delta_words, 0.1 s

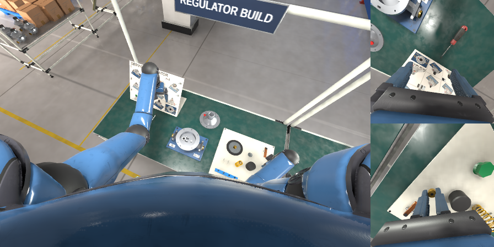R 497 900 160, 0 100 0, -85 0 -52, 19. L -165 707 523, 0 100 0, -100 0 2, 94. Base. Camera 942, 0 89 45, 100 0 0

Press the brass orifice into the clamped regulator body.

R left 28 up 26 away 14 tipnear 1 ccw 4 close 19 L left 1 B500500500
